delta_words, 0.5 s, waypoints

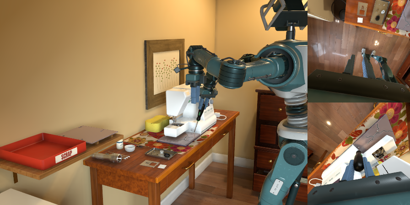R 285 429 1836, -24 95 17, -84 -12 -53, 25. L 180 284 1357, 0 100 0, 51 0 86, 23. Base. Camera 1382, 0 21 98, 100 2 0

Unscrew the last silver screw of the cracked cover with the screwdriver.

R left 1 down 1 tipnear 13 cw 53 tipleft 10 close 25 L right 0 B500500500
